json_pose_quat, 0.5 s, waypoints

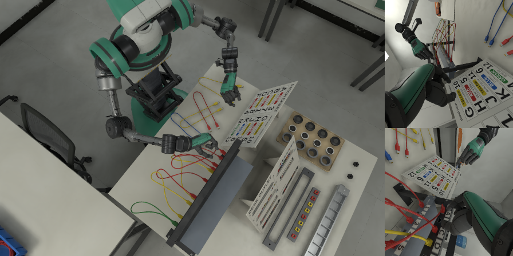R 660 -158 308, 78 15 -61, -20 98 0, 17, tips 16 25 124, 16 68 125, 7 44 72, -10 41 63, -22 40 57. L 561 103 280, 79 4 -62, -6 100 0, 15, tips 15 -26 124, 15 -68 125, 6 -43 74, -10 -40 66, -21 -39 60. Base. Camera 796 -414 1310, -26 25 -93, 70 71 0
{"right": {"position": [0.660, -0.158, 0.308], "rotation": [0.439, -0.090, 0.893, 0.042], "gripper": 0.017, "thumb": [0.016, 0.025, 0.124], "index": [0.016, 0.068, 0.125], "middle": [0.007, 0.044, 0.072], "ring": [-0.010, 0.041, 0.063], "little": [-0.022, 0.040, 0.057]}, "left": {"position": [0.561, 0.103, 0.280], "rotation": [0.437, -0.024, 0.899, 0.013], "gripper": 0.015, "thumb": [0.015, -0.026, 0.124], "index": [0.015, -0.068, 0.125], "middle": [0.006, -0.043, 0.074], "ring": [-0.010, -0.040, 0.066], "little": [-0.021, -0.039, 0.060]}, "base": [0.000, 0.000, 0.000]}

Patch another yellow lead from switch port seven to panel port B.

{"right": {"position": [0.629, -0.050, 0.276], "rotation": [0.434, -0.160, 0.883, 0.082], "gripper": 0.016, "thumb": [0.015, 0.025, 0.124], "index": [0.015, 0.068, 0.125], "middle": [0.007, 0.043, 0.074], "ring": [-0.010, 0.040, 0.066], "little": [-0.022, 0.040, 0.058]}, "left": {"position": [0.549, 0.192, 0.196], "rotation": [0.464, -0.036, 0.885, 0.025], "index": [0.014, -0.068, 0.125], "ring": [-0.010, -0.040, 0.065]}}
